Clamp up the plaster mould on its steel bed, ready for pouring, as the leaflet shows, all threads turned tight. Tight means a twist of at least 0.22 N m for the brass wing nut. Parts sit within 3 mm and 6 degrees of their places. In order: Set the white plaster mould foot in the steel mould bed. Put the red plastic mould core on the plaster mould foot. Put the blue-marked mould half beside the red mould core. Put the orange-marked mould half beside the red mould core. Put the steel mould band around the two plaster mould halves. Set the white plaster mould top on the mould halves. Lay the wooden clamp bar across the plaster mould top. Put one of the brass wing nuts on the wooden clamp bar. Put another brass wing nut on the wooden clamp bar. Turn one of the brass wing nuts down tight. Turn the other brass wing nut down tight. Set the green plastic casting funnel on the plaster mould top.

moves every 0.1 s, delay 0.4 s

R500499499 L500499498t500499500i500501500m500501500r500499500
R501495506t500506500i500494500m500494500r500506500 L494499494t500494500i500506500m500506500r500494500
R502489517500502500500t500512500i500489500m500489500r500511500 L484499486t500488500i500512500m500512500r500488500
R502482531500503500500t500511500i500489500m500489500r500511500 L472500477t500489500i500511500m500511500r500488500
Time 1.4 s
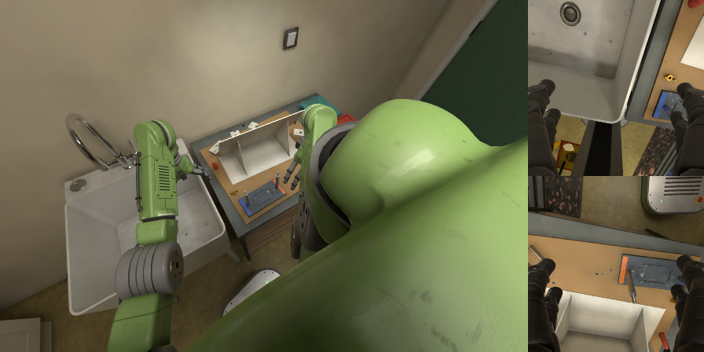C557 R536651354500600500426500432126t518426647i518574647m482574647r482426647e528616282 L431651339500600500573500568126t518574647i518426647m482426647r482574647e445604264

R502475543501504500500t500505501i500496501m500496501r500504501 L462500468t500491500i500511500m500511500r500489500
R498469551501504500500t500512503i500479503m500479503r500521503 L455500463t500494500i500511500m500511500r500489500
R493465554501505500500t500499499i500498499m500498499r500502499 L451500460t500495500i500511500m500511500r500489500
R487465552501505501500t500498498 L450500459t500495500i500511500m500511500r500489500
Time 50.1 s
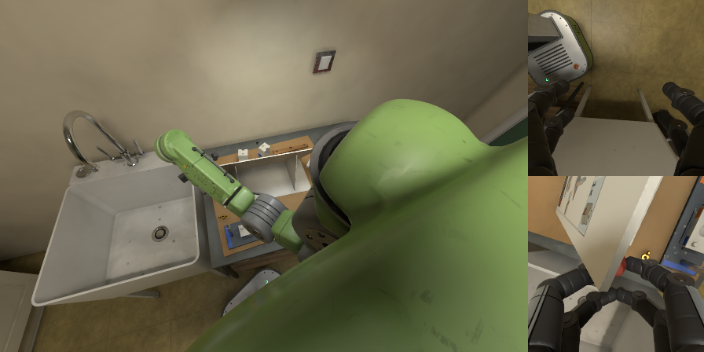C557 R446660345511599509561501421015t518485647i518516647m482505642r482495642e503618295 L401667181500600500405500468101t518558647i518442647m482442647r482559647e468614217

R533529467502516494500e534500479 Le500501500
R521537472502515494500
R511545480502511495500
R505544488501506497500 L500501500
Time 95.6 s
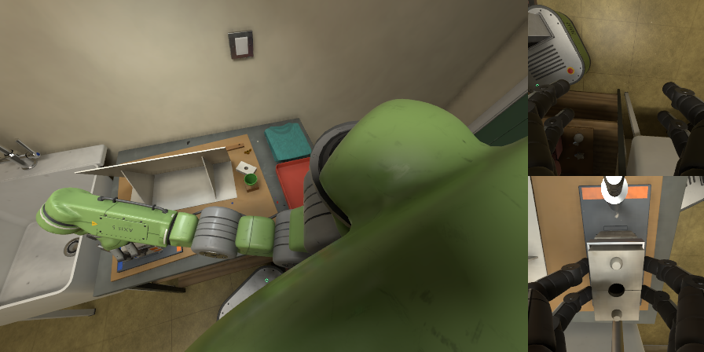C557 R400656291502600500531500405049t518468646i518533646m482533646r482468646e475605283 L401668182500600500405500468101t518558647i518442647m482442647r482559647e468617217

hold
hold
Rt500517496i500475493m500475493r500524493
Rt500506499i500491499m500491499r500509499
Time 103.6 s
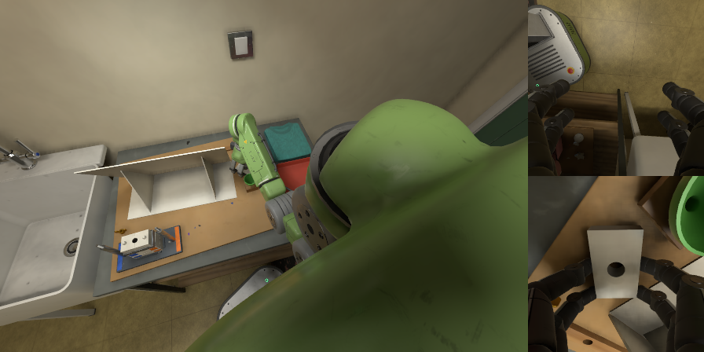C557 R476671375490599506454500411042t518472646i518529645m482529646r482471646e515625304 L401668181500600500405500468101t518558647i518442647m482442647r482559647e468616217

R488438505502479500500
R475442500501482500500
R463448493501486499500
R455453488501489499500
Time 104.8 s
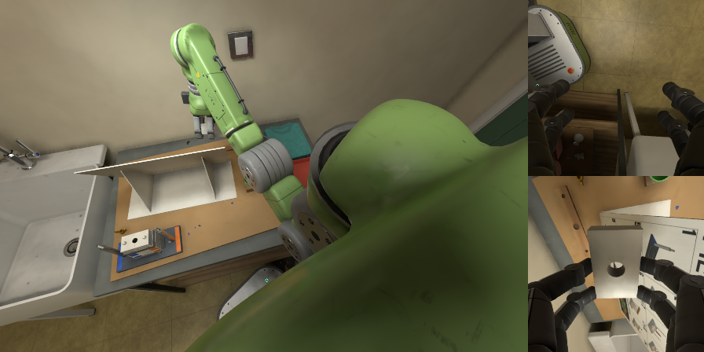C557 R449612371487599503509504400042t518472646i518529645m482529646r482471646e499585314 L401668181500600500405500468101t518558647i518442647m482442647r482559647e468616217

R461494448499496500500
R464498446499496500500
R468503444499496500500
R471507442499496501500
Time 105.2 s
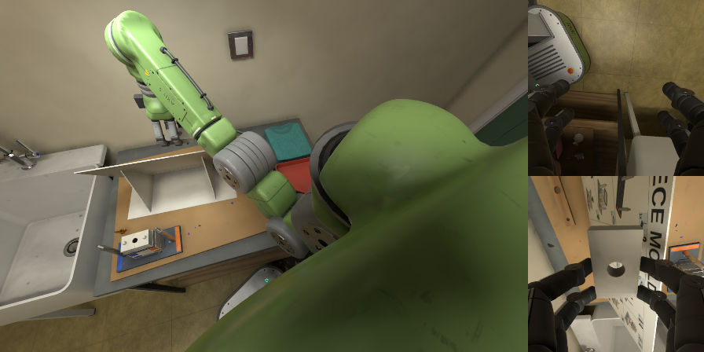C557 R429604354490599502516504401042t518472646i518529645m482529646r482471646e489576309 L401668181500600500405500468101t518558647i518442647m482442647r482559647e468616217

R473512442499496501500
R475517443498496501500e488514478 Le500499500
R478524445498497500500
R481531447498497501500e495516479
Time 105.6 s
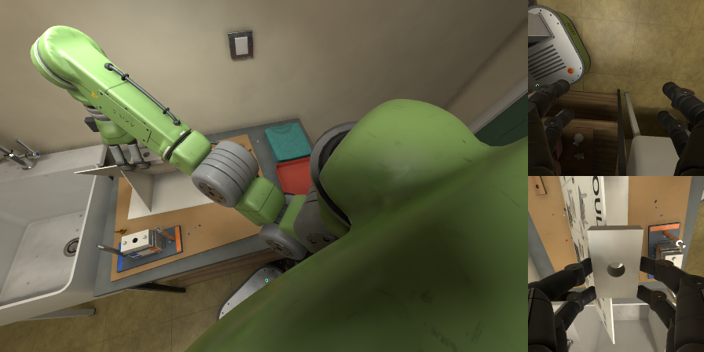C557 R414603332490600501522503402042t518472646i518529645m482529646r482471646e482575301 L401668181500600500405500468101t518558647i518442647m482442647r482559647e468616217

R485541454499497501500e500508488 Le499503500
R487548462499498501500
R492552473499499501500
R496551484499499501500
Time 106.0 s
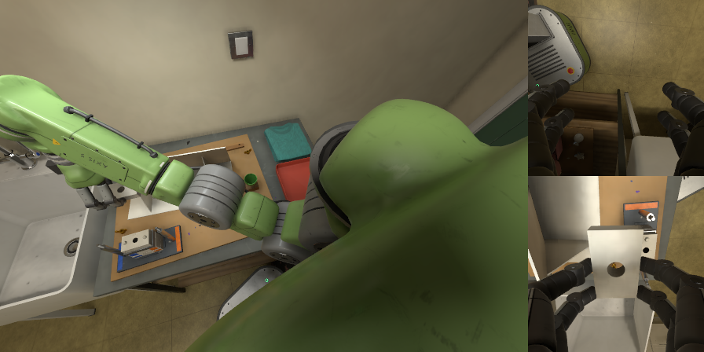C557 R404609311490599499526502404042t518472646i518529645m482529646r482471646e476581291 L401668182500600500405500468101t518558647i518442647m482442647r482559647e468616217

R499543493
R501531499
R502517501
R502505501500500501500
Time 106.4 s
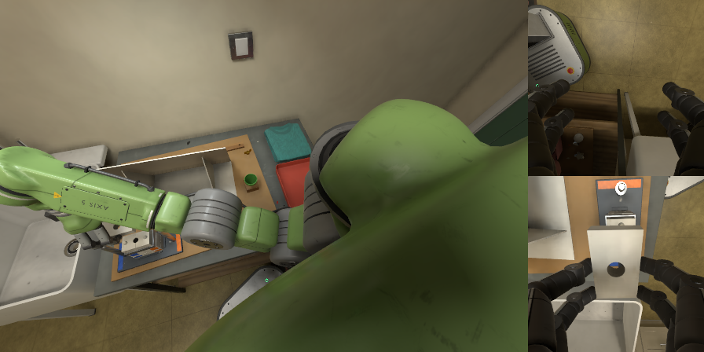C557 R397630292491600498530501405042t518472646i518529645m482529646r482471646e476589284 L401669182500600500405500468101t518558647i518442647m482442647r482559647e468617218

hold
hold
hold
hold
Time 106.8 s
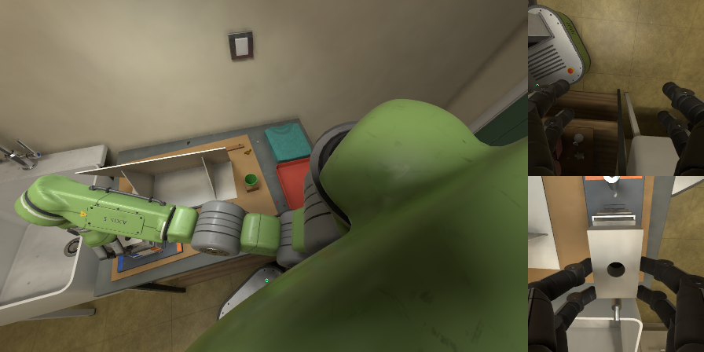C557 R396644290490599497530500405042t518472646i518529645m482529646r482471646e477598283 L401669182500600500405500468101t518558647i518442647m482442647r482559647e468617217

R501499501
hold
R502499501
hold
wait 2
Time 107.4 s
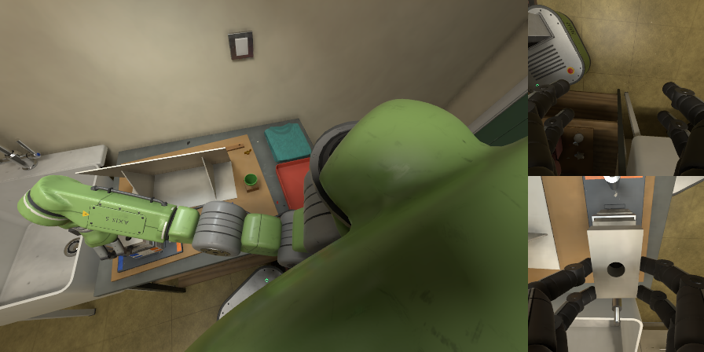C557 R396644290490599497530500405042t518472646i518529645m482529646r482471646e478598283 L401669182500600500405500468101t518558647i518442647m482442647r482559647e468617217

R501501500
R502504500500499501500
R502505500
R502504500
R501504500
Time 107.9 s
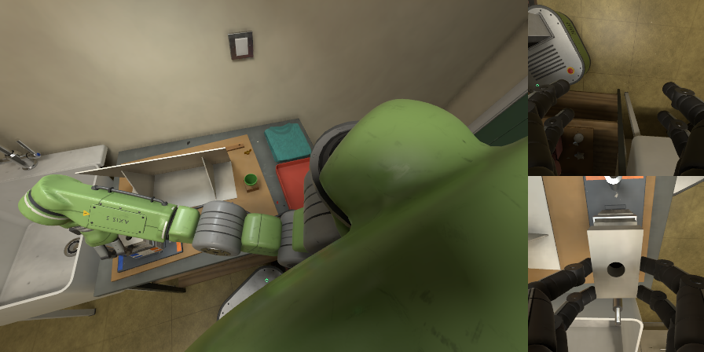C557 R396644290490599497530500405042t518472646i518529645m482529646r482471646e478598284 L401669182500600500405500468101t518558647i518442647m482442647r482559647e468617217

R501504500
R501503500
hold
R502501500
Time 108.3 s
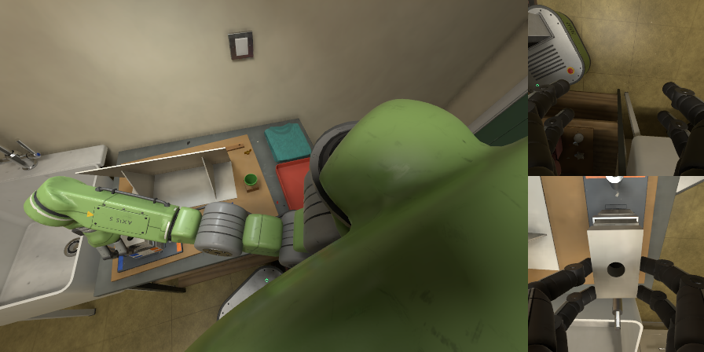C557 R396646290489599497531501405042t518472646i518529645m482529646r482471646e478600284 L401669182500600500405500468101t518558647i518442647m482442647r482559647e468617217

R502501500
hold
R501500500
hold
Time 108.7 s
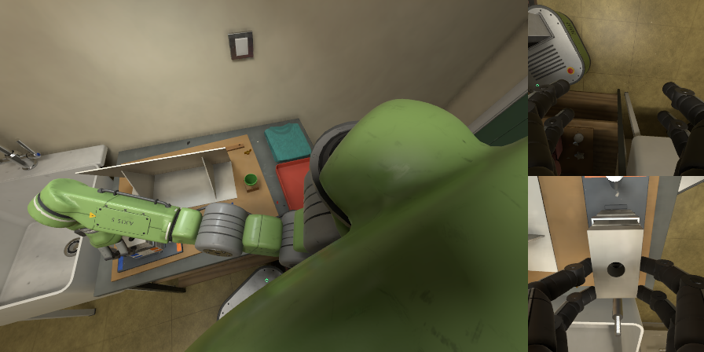C557 R396647290489599497531501405042t518472646i518529645m482529646r482471646e478601284 L401669182500600500405500468101t518558647i518442647m482442647r482559647e468617217

hold
hold
hold
hold
R502500499
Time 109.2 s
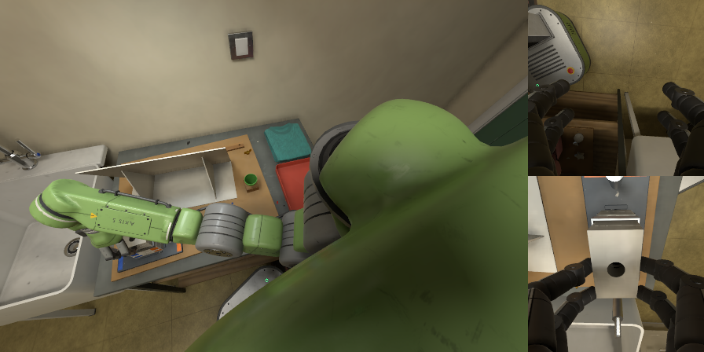C557 R396648290489599497531501405042t518472646i518529645m482529646r482471646e478601284 L401669182500600500405500468101t518558647i518442647m482442647r482559647e468617217

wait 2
Re496510500
Re496510501
Re497507501
Re498506500 Le500499500
R501499500t500511497i500484496m500483495r500517495e499500500
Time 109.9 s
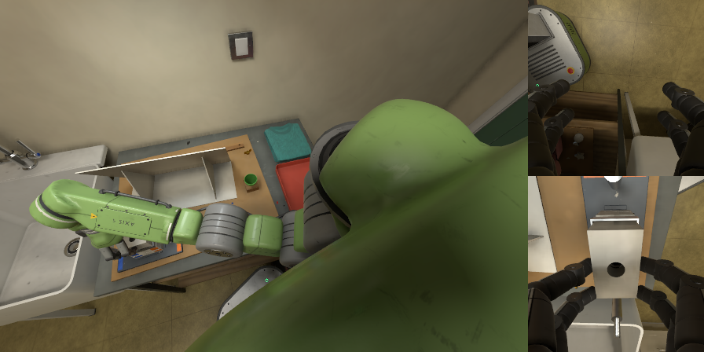C557 R396648290489599497531501405042t518472646i518529645m482529646r482471646e479601283 L401669182500600500405500468101t518558647i518442647m482442647r482559647e468617217

Rt500501500i500499500m500499500r500501500e500497500
Rt500499500i500501500m500501500r500499500
Rt500499500i500501500m500501500r500499500
Rt500498500i500501500m500501500r500499500
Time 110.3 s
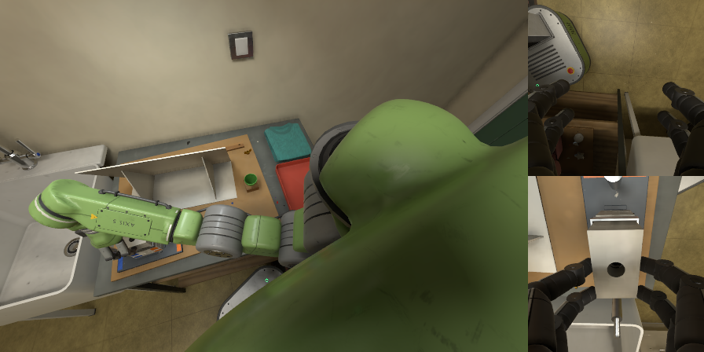C557 R396648290489599497531501405042t518472646i518529645m482529646r482471646e478603284 L401669182500600500405500468101t518558647i518442647m482442647r482559647e468616217

Rt500498500i500502500m500502500r500498500
Rt500494500i500506500m500506500r500493500
hold
hold
Ri500501501
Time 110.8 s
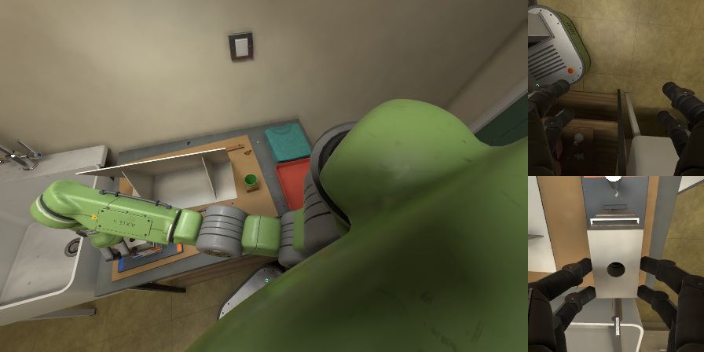C557 R396649290489599497531500405047t518469646i518532646m482532646r482469646e478603284 L401670182500600500405500468101t518558647i518442647m482442647r482559647e468617217

R502496500t500499501
R502490500i500500501
R502481501
R502470502
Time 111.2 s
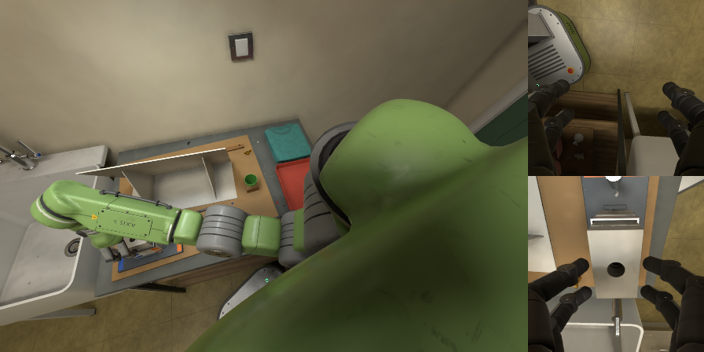C557 R396649290489599497531500405058t518463646i518537646m482537646r482463646e478603283 L401670182500600500405500468101t518558647i518442647m482442647r482559647e468617217

R504459507
R507449514501500499500
R511446523502500499500
R515447533502500499500
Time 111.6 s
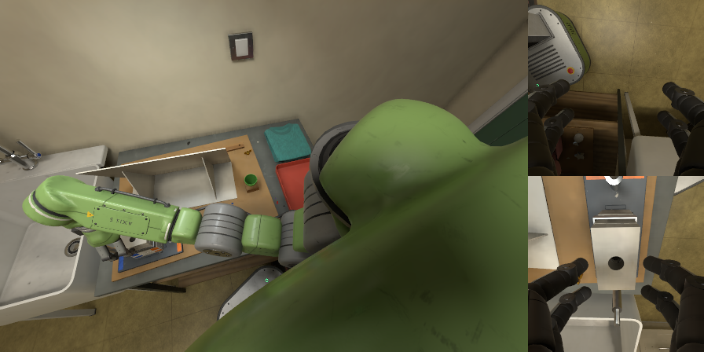C557 R397643290489599497531501405059t518463647i518538647m482537646r482462646e478601284 L401670182500600500405500468101t518558647i518442647m482442647r482559647e468617217

R520454543502500499500
R523461550502500499500e505476519
R524470553503500499500e506483521 Le500501500
R525475556503500499500e506486522 Le500502500
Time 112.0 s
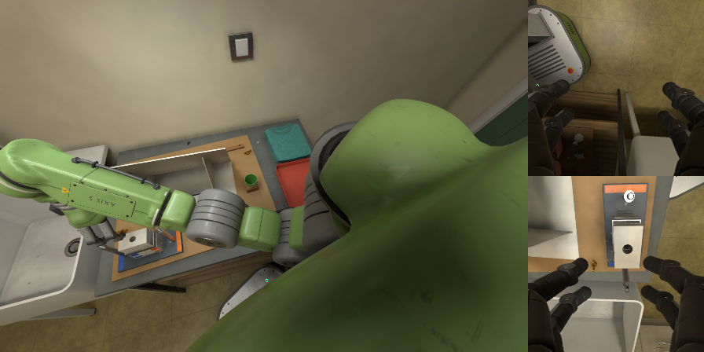C557 R399625296489599498531502405059t518463647i518538647m482537646r482462646e477590286 L401670182500600500405500468101t518558647i518442647m482442647r482559647e468617217

R527481557502500498500
R529487559502500498500
R530493559
R530499559501500499500
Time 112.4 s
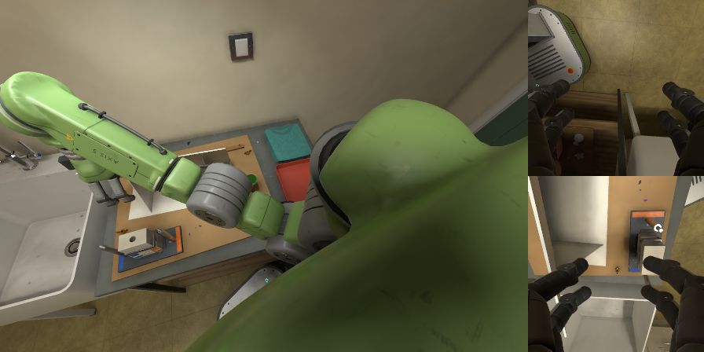C557 R408608318490599502531505405059t518463647i518538647m482537646r482462646e480580293 L401670182500600500405500468101t518558647i518442647m482442647r482559647e468617217

R531506557501500498500
R531511557
R532517555500500498500
R532521553
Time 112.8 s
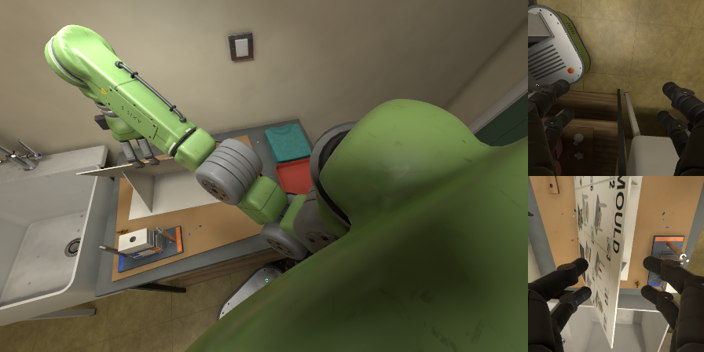C557 R418604340491600503531506405059t518463647i518538647m482537646r482462646e484575303 L401670181500600500405500468101t518558647i518442647m482442647r482559647e468618217

R532525550500500498500e507516526
R532528549
R531532547500501498500
R530535545
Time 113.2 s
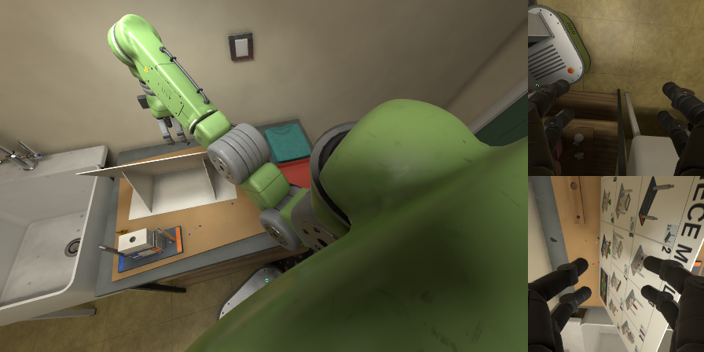C557 R432609366494600502532504405059t518463647i518538647m482537646r482462646e487575314 L401670181500600500405500468101t518558647i518442647m482442647r482559647e468618217

R529540542500500499500
R527545538500500499500
R522550532500500499500
R518556525500500499500
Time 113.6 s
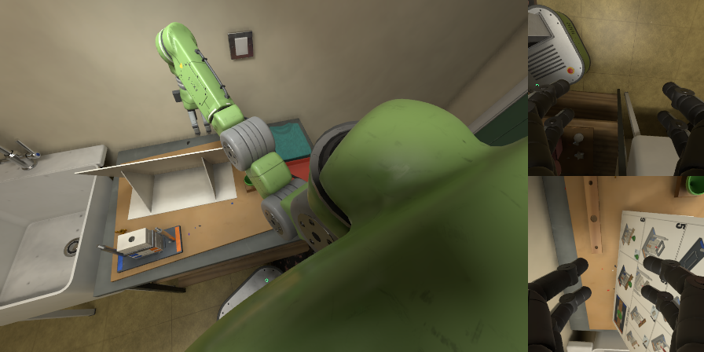C557 R445621387497600501531502405059t518463647i518537647m482537646r482462646e491580326 L401669181500600500405500468101t518558647i518442647m482442647r482559647e468617217

R512558518
R508557511
R503550504
R501538500
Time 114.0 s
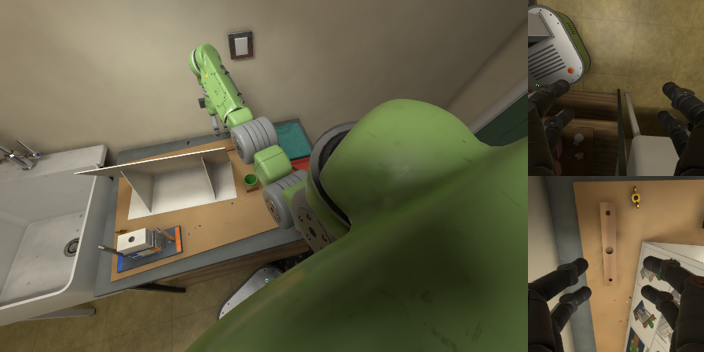C557 R455640402499600499532500405059t518463647i518537647m482537646r482462646e494588335 L401669181500600500405500468101t518558647i518442647m482442647r482559647e468617217

R499524499
R499510499
hold
hold
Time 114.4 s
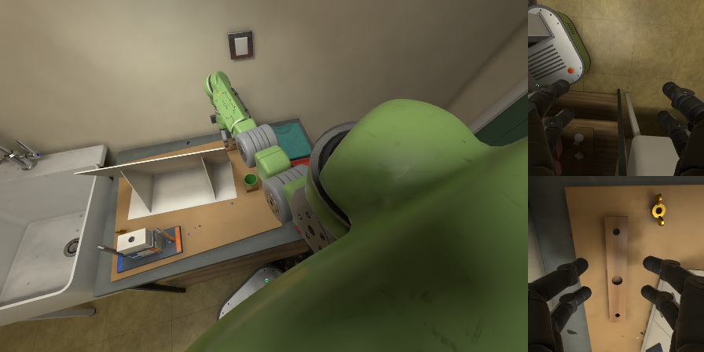C557 R459663407500600499532499405059t518463647i518537647m482537646r482462646e495598339 L401669181500600500405500468101t518558647i518442647m482442647r482559647e468617217

hold
hold
hold
R500499498
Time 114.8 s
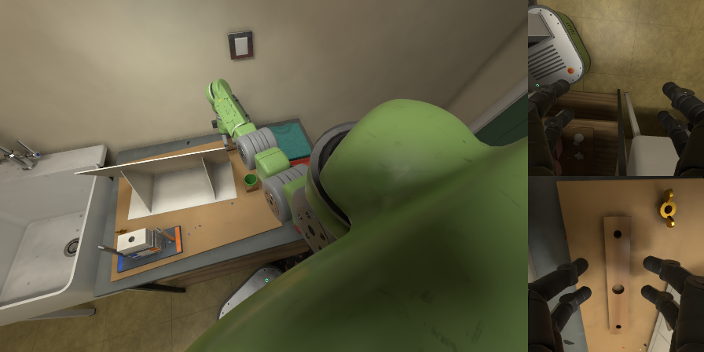C557 R459667407499600500532500405059t518463647i518537647m482537646r482462646e495600339 L401669181500600500405500468101t518558647i518442647m482442647r482559647e468617217

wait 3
R501507498500501499500t500505500i500495500m500495501r500505501
R501515497
R501518497t500505499i500495499m500495500r500505500
R501515499t500504500i500495500m500495500r500505500
R501509499t500507499i500490498m500490498r500510498
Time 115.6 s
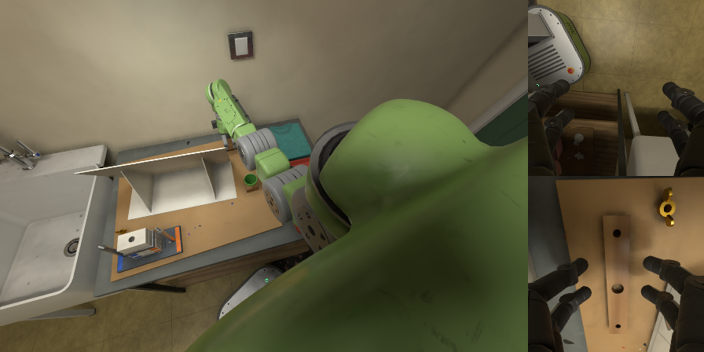C557 R458667407499600500532500405059t518463647i518537647m482537646r482462646e495600338 L401669181500600500405500468101t518558647i518442647m482442647r482559647e468617217

Rt500502500i500498500m500498500r500502500
Rt500506498i500491498m500491498r500509498
Rt500498501i500503501m500503501r500498501
R500500499t500501501i500499501m500499501r500501501
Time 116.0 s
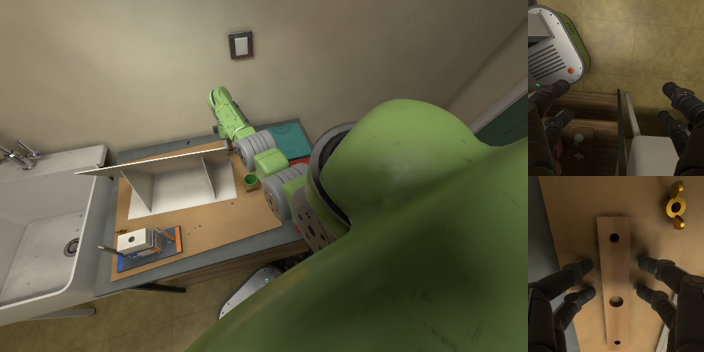C557 R459674406500600500531500405046t518469647i518531646m482531647r482468647e495602338 L401669181500600500405500468101t518558647i518442647m482442647r482559647e468617217

Rt500506501i500498501m500497501r500505501
Rt500510500r500509500
Rt500506500i500495500m500495500r500505500
Rt500501500i500499500m500499500r500505500
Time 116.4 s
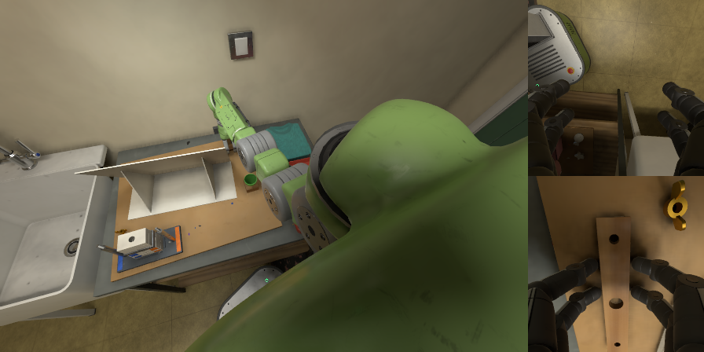C557 R459674406500600500531500405037t518473646i518526646m482526646r482474646e495603339 L401669181500600500405500468101t518558647i518442647m482442647r482559647e468617217

Rt500507497i500490497m500489497r500509497
Rt500514494i500479492m500479492r500520492
Rt500520492i500471488m500471488r500527488
R501498499
R501488499i500473489
R501476499m500473489
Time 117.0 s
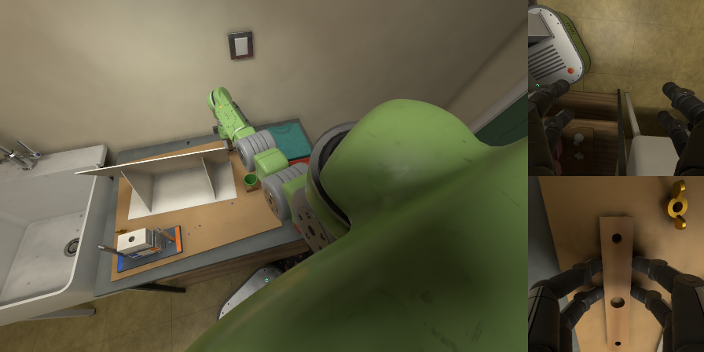C557 R458674406500600500531500405030t518479647i518524647m482524647r482478647e495602339 L401669181500600500405500468101t518558647i518442647m482442647r482559647e468617217

R500469499
R500472499
R500482499
hold
